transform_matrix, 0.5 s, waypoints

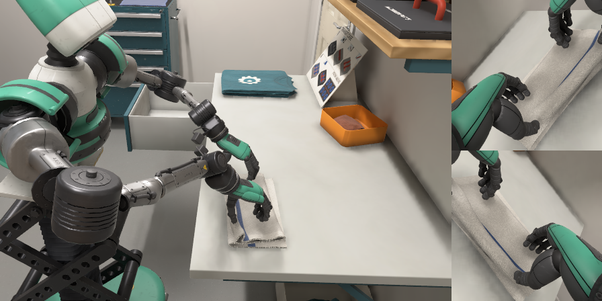R 509 -113 852, 2 2 -100, 90 43 2, 50, tips 15 14 124, 21 79 126, 4 80 125, -13 80 122, -28 82 109. L 489 57 851, 4 0 -100, -97 24 -4, 50, tips 15 -14 124, 21 -79 125, 4 -79 125, -13 -79 121, -28 -82 109. Base. Camera 464 -910 1520, -1 86 -51, 100 3 2
right matrix: -0.432 0.902 0.018 0.509 0.902 0.432 0.017 -0.113 0.007 0.024 -1.000 0.852; gripper: 0.050; thumb: 0.015 0.014 0.124; index: 0.021 0.079 0.126; middle: 0.004 0.080 0.125; ring: -0.013 0.080 0.122; little: -0.028 0.082 0.109
left matrix: -0.240 -0.970 0.043 0.489 -0.971 0.240 -0.005 0.057 -0.006 -0.042 -0.999 0.851; gripper: 0.050; thumb: 0.015 -0.014 0.124; index: 0.021 -0.079 0.125; middle: 0.004 -0.079 0.125; ring: -0.013 -0.079 0.121; little: -0.028 -0.082 0.109
base: 0.000 0.000 0.000

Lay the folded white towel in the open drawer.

right matrix: -0.432 0.902 0.018 0.509 0.902 0.431 0.025 -0.113 0.015 0.027 -1.000 0.816
left matrix: -0.241 -0.970 0.040 0.488 -0.971 0.241 -0.004 0.057 -0.005 -0.040 -0.999 0.815; thumb: 0.015 -0.014 0.125; ring: -0.012 -0.080 0.121
